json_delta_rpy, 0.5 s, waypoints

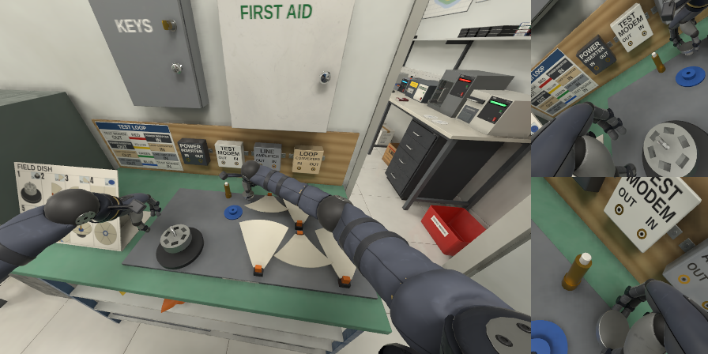R 739 -130 911, -1 1 -100, 99 -16 -1, 46, tips 15 11 125, 24 72 125, 6 72 125, -10 43 56, -22 42 51. L 580 211 1025, 6 -4 -100, -96 27 -7, 41, tips 15 -19 125, 24 -75 125, 6 -75 125, -10 -40 66, -22 -39 60. Base. Camera 133 -26 1469, 76 -24 -61, -30 -95 0

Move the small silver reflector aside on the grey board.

{"right": {"position": {"x": 3.9, "y": -4.1, "z": -19.8}, "rotation": {"roll": -0.3, "pitch": -0.4, "yaw": -0.5}, "grip": 0.32, "thumb": {"thumb_x": 1.3, "thumb_y": 21.5, "thumb_z": -2.7}, "index": {"index_x": -1.3, "index_y": -11.1, "index_z": -2.6}, "middle": {"middle_x": -0.6, "middle_y": -11.0, "middle_z": -3.2}, "ring": {"ring_x": -0.3, "ring_y": -0.6, "ring_z": 0.1}, "little": {"little_x": 0.4, "little_y": 0.0, "little_z": 0.1}}, "left": {"position": {"x": -0.3, "y": 0.0, "z": 0.0}, "thumb": {"thumb_x": 0.1, "thumb_y": 0.3, "thumb_z": 0.0}, "index": {"index_x": 0.1, "index_y": 0.6, "index_z": 0.1}, "middle": {"middle_x": 0.0, "middle_y": -0.2, "middle_z": 0.1}, "ring": {"ring_x": 0.0, "ring_y": 0.0, "ring_z": 0.3}, "little": {"little_x": 0.2, "little_y": -0.1, "little_z": 0.0}}, "base": {"forward": -0.2, "left": 0.0, "turn_left": 0.0}}
